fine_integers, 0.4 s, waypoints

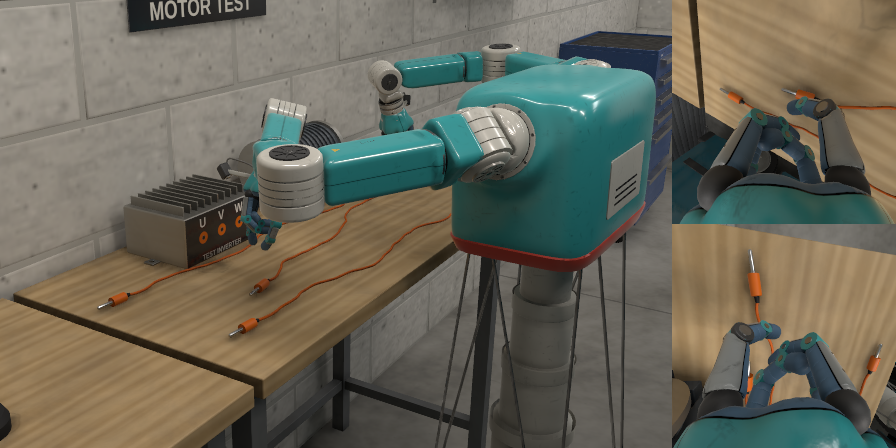R 505 -300 80, -8 -34 -94, -82 56 -13, 30, tips 0 -14 121, -12 0 96, 0 30 123, 17 0 76. L 376 418 97, -1 38 -92, 92 -36 -16, 30, tips 0 14 121, -12 0 97, 0 -30 123, 17 0 76. Base. Camera -494 1421 600, 54 -77 -34, -82 -58 1
50538,-30044,7975,13143,-25680,3959,3016,0,-1373,12090,-1155,0,9645,0,2983,12308,1731,0,7641,37558,41812,9652,-23308,-15406,-2970,3050,0,1362,12122,-1151,0,9653,0,-3028,12336,1732,0,7647,0,0,0

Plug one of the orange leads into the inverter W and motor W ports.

53992,-33215,6108,16828,-20659,4939,2985,0,-1340,12138,-1859,0,8356,0,2950,12300,1727,0,7892,37786,40535,6158,-19371,-18090,-3551,3034,0,1430,12182,-1788,0,8421,0,-2995,12328,1746,0,7985,-19,0,1
